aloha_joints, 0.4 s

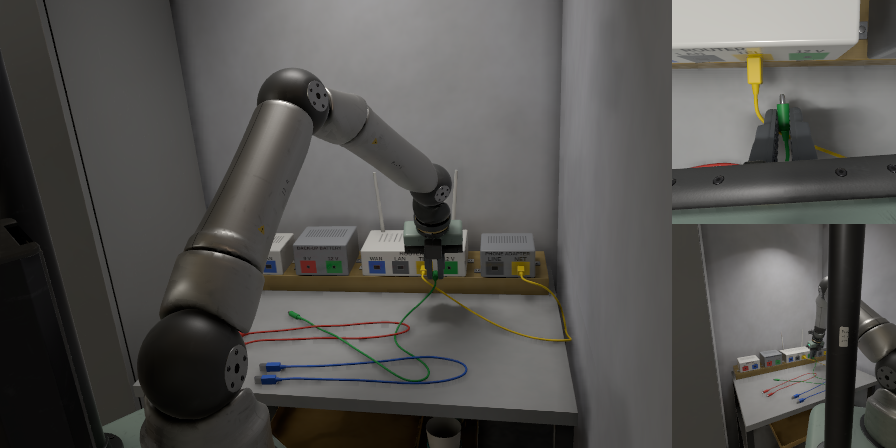R joints -33 49 -21 84 41 37 -53, 659 259 81, 25 25 -94, 69 -72 -1, 11. Torso joints 515. Base. Camera -162 -590 621, 54 77 -34, 80 -60 -10
[-0.581, 0.851, -0.361, 1.466, 0.721, 0.641, -0.923, 0.10, 0.515, 0.000, 0.000, 0.000]

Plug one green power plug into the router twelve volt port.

[-0.582, 0.914, -0.411, 1.383, 0.748, 0.661, -0.868, 0.00, 0.515, 0.000, 0.000, 0.000]
